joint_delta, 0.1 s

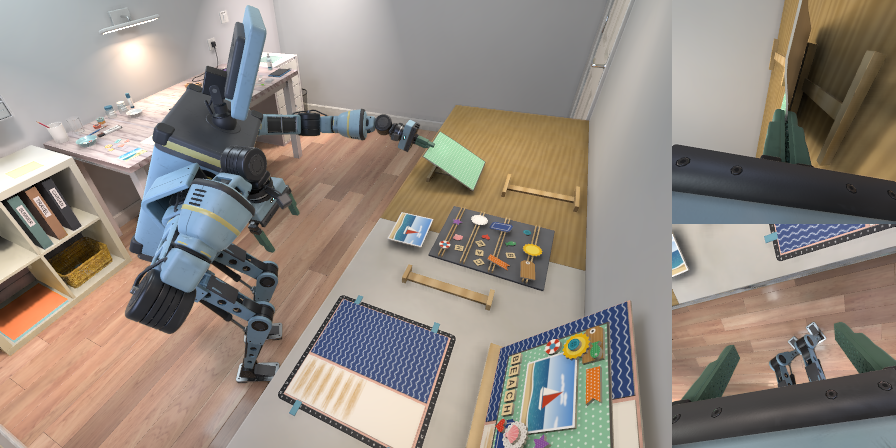R joints 138 88 -63 139 -61 104 -92, 302 -338 246, 22 13 -97, -48 -85 -22, 110. L joints 98 34 -61 54 108 -23 -134, 823 268 110, 83 -48 -28, -24 14 -96, 1. Torso joints 360. Base. Camera 446 -1041 819, -1 78 -63, 100 -4 -7

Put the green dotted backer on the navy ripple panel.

L505524507548485516534499 B500500500
